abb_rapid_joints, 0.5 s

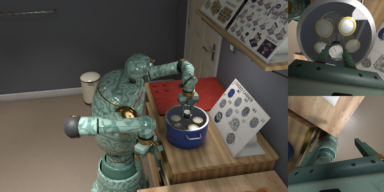R joints 66 137 -37 141 -86 102 -168, 229 -420 195, 0 0 -100, -48 -88 0, 110. L joints 115 12 -80 101 146 -123 -121, 430 -7 180, 1 -1 -100, 97 26 1, 40. Torso joints 229. Base. Camera 319 -1267 1100, -9 83 -54, 99 10 -1
T_ROB_R: MoveAbsJ [65.7,136.7,-37.1,140.6,-86.4,101.6,-168.1], vmax, fine, tool0;
T_ROB_R: g_MoveTo 110.0;
T_ROB_L: MoveAbsJ [114.7,12.0,-80.4,100.8,145.7,-122.8,-121.5], vmax, fine, tool0;
T_ROB_L: g_MoveTo 40.3;
Set_torso [228.8];
Set_base [0.0,0.0,0.0];

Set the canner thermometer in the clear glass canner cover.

T_ROB_R: MoveAbsJ [65.8,136.7,-37.0,140.8,-86.3,101.7,-168.0], vmax, fine, tool0;
T_ROB_L: MoveAbsJ [114.6,12.7,-80.4,101.7,145.8,-122.7,-121.4], vmax, fine, tool0;
T_ROB_L: g_MoveTo 1.4;
Set_base [0.0,-0.1,0.0];
